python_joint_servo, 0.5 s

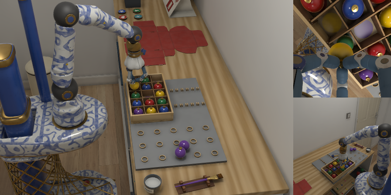R joints -14 3 7 123 -1 54 86, 370 122 130, -1 -1 -100, 44 -90 0, 6, tips 0 -13 133, 9 5 133, -9 5 133. Torso joints 499. Base. Camera 254 -1313 1191, 9 77 -63, 99 -12 0
arm.servo_j([-0.252, 0.050, 0.130, 2.155, -0.014, 0.946, 1.507])
arm.gripper.move(0.006)
arm.move_thumb(0.000, -0.013, 0.133)
arm.move_index(0.009, 0.005, 0.133)
arm.move_middle(-0.009, 0.005, 0.133)
torso.move(0.499)
base.move(0.000, 0.000, 0.000)

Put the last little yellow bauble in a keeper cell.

arm.servo_j([-0.328, 0.122, 0.188, 2.102, -0.023, 0.925, 1.644])
arm.gripper.move(0.000)
arm.move_thumb(0.000, -0.008, 0.130)
arm.move_index(0.001, 0.001, 0.128)
arm.move_middle(-0.002, 0.001, 0.128)
